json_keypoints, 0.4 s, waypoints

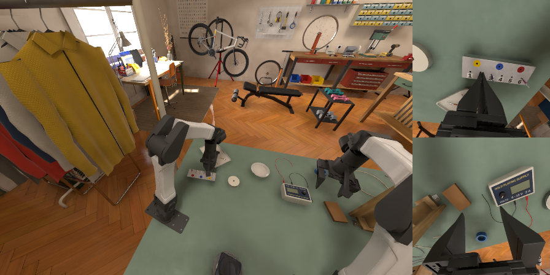R 399 -292 118, 2 1 -100, 4 100 2, 75. L 314 217 38, -1 0 -100, -21 98 0, 2. Camera -84 37 655, 69 33 -65, 43 -90 0
{"right": {"points": [396.2, -294.2, 238.2, 397.0, -339.9, 117.5, 400.6, -244.9, 119.0]}, "left": {"points": [315.7, 216.8, 158.0, 312.2, 227.6, 38.0, 316.7, 206.4, 37.9]}}

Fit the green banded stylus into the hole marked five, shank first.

{"right": {"points": [396.2, -294.1, 238.2, 397.1, -339.8, 117.5, 400.6, -244.8, 119.0]}, "left": {"points": [315.9, 216.8, 185.2, 313.1, 226.6, 65.2, 317.3, 207.1, 65.2]}}
